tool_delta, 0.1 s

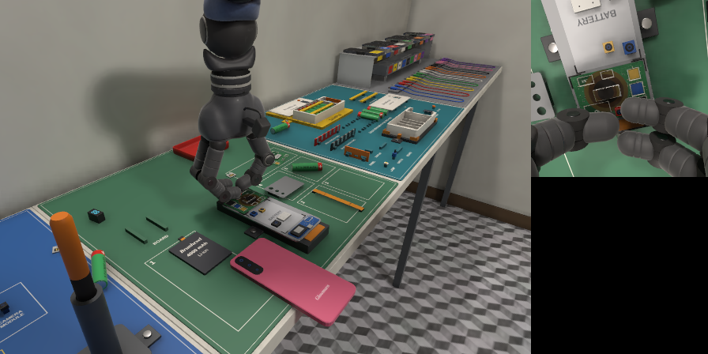R -50 317 517, 0 100 0, -82 0 -57, 0, tips 0 -12 159, 15 10 160, -15 9 159. Base. Camera 349, 0 49 87, 100 -1 0

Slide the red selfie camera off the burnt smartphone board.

R517488498500500499500t500501499i500498499m500500499 B500500500
